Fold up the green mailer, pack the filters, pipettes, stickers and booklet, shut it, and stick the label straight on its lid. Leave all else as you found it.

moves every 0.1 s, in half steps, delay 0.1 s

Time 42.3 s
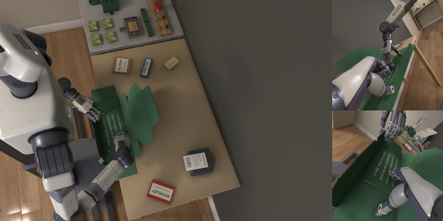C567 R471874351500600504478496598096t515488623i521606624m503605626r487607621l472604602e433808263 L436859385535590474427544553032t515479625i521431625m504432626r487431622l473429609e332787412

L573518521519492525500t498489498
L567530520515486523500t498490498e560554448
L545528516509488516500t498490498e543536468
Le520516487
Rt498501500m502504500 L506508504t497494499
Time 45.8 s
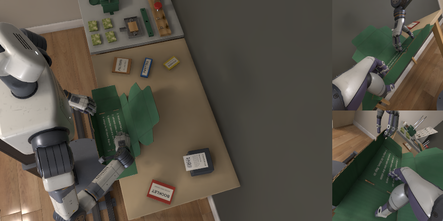C567 R471874351500600503479497598096t515488622i521606624m504609625r487607621l472604602e433808263 L428864395534594493408535521028t515475624i521431625m504432626r487431622l473429609e328778426

hold
Rm501495502
hold
Rm501494502
hold
Rm501493502
hold
hold
Rm501492503
hold
hold
Rm501492503
Rt497506501m501491502
hold
hold
Rm501491502
Rm501490502
hold
hold
Rt497506501
Rm501489502
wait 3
Rm501489502
hold
Rm501488503
hold
hold
Rm501488502
hold
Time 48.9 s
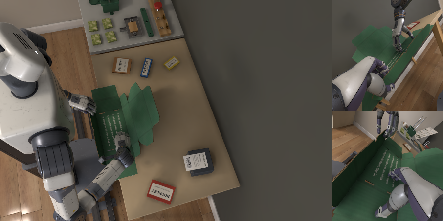C567 R471874351500600504479497598096t515487622i521606624m504607625r487607621l472604602e433808264 L428864395534594493408535521028t515475624i521431625m504432626r487431622l473429609e328778426

hold
hold
hold
Rm501487502
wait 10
Rm501486502
hold
hold
hold
Rt498506501
hold
L504502508496496502500
L507508530486486507500
L510516548476480511500e499508476
L510518554472476513500e499514462
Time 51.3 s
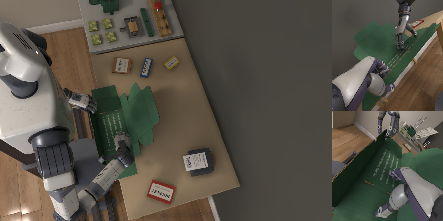C567 R471874351500600503478497598096t515487622i521606624m504607625r487607621l472604602e433808264 L429865399531594488406532512028t515475624i521431625m504432626r487431622l473429609e328779425

Rt498506501 L514516555474478513500e504520454
Rm501486503 L522516551478480513500e514530452
L539512539484486509500e526540457
L557506526492492506500e538550451
L570500505498498504500
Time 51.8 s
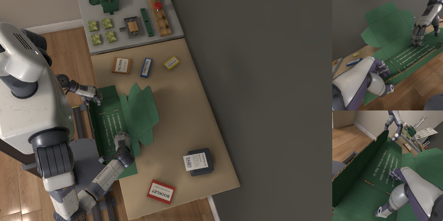C567 R471874351500600504478496598096t515487622i521606624m504607625r487607621l472604602e433808264 L435868410525593474403523491029t515476624i521431625m504432626r487431622l473429609e331785415

L577496479500500504500e552554440
L572492453500504506500t500498500e548546452
L551492432502514512500e539532473
L529496425501522516500t500497500e530524497
Rm501486502 L509502428501528520500t501497500e523518521
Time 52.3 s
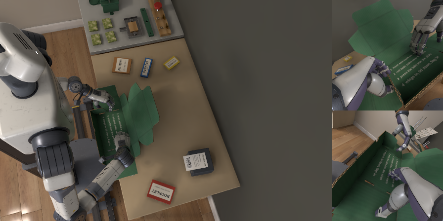C567 R471874351500600504478496598096t515488622i521606624m504606626r487607621l472604602e433808264 L450867400516595473401516497029t514476625i521431625m504432626r487431622l473429609e342797403

L496506446501526518500e517514525
L495504472500514510500
L500500500498500500500t502499500
L503494534498484490500t502500500
Rm501487502 L504492564499476484500
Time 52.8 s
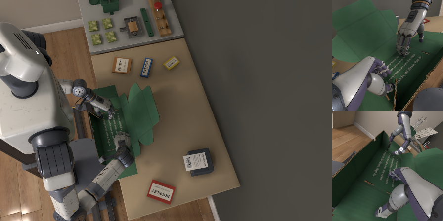C567 R471874352500600504478496598096t515487622i521606624m504606625r487607621l472604602e433808264 L450867392506596472401508509026t515473624i521431625m504432626r487431622l473429609e346800406

L505492584497474486500t501501500
L506496596494482494500t500502500
L506500604492494506500
L508504610489504516500e528498615
L510508610487508520500e540494616
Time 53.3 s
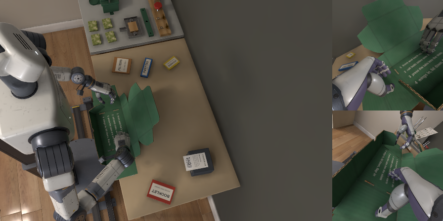C567 R471874352500600504478497598096t515488622i521606624m504606625r487607621l472604602e433808264 L451866415514594468401513494028t516475624i521431625m504432626r487431622l473429609e344797420

L522506603487508518500e552498602
L551506584491506514500
L578506559496504508500
L597504542
L591506517
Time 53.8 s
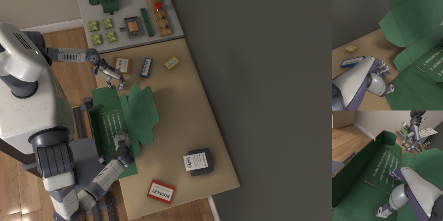C567 R471874352500600504478497598096t515488622i521606624m504606625r487607621l472604602e433808264 L463868437501592460400500499028t515475624i521431625m504432626r487431622l473429609e359799443

L563508478
L528510445
L502510432
L480508437502500500500
Rm501488501 L460504456502502500500
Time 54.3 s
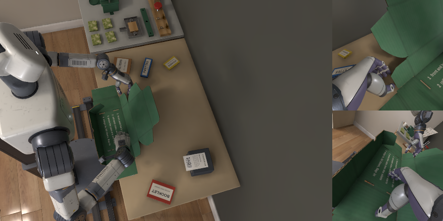C567 R471874352500600504478497598096t515488622i521606624m504606625r487607621l472604602e433808264 L472870428501592461400500499028t515475624i521431625m504432626r487431622l473429609e371805440

L445502470502504500500
L437498474502504498500e441478484
Rm501488502 L441494462504502496500
L454488442504494492500
L471486427507486486500i500502500
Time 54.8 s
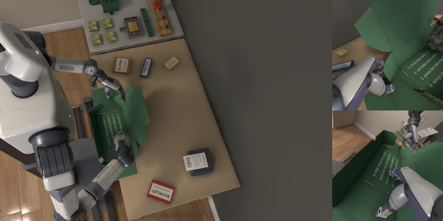C567 R471874352500600503478497598096t515487622i521606624m504606625r487607621l472604602e433808264 L458869419502593464400502500029t515475624i521430626m504432626r487431622l473429609e357801434

L491490426507476482500i500502500
Rm501488503 L511496430507474482500
L528502437507478482500i500502500
L534504451505484486500e511508428
L523504473
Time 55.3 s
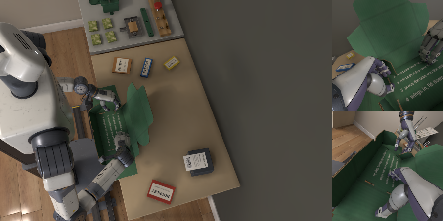C567 R471874351500600503478497598096t515488622i521606624m504607625r487607621l472604602e433808264 L459867401523593471403518482027t515475624i521433625m504432626r487431622l473429609e347801407

Li500499500
hold
Li500498500
L502502500
hold
